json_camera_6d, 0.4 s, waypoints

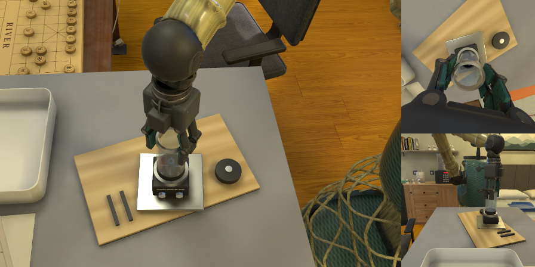R -55 17 776, -6 58 81, 87 44 -24, 56. Camera 813, 7 -58 -81
{"arm": {"position": [-0.055, 0.017, 0.776], "rotation": [0.494, -0.690, 0.529, 0.867, 0.435, -0.243], "gripper": 0.056}}

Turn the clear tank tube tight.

{"arm": {"position": [-0.055, 0.017, 0.778], "rotation": [0.987, -0.083, 0.140, 0.148, 0.814, -0.562], "gripper": 0.049}}
